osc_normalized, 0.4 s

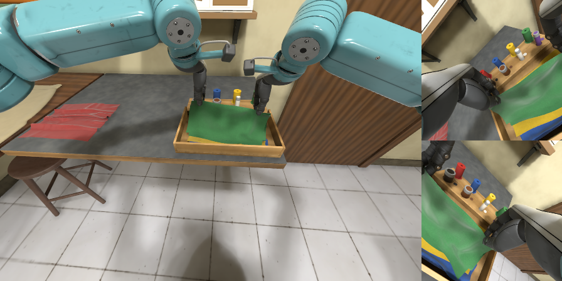R 631 -110 108, -5 0 -100, 100 1 -5, 0, tips 16 40 124, 22 54 125, 4 53 124. L 637 65 129, -4 0 -100, -100 -1 4, 0, tips 16 -40 124, 21 -54 125, 4 -53 124. Base. Head 4 46. Camera 260 6 352, 69 5 -72, 7 -100 0

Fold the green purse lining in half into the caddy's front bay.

[-0.080, -0.011, 0.038, 0.000, 0.000, 0.000, 1.00, 0.000, 0.000, 0.000, 0.000, 0.000, 0.000, 0.000, 0.000, 0.000, -0.118, -0.021, 0.093, 0.000, -0.008, 0.000, 1.00, 0.000, 0.000, 0.000, 0.000, 0.000, 0.000, 0.000, 0.000, 0.000, 0.000, 0.000, 0.000, 0.000, 0.000]
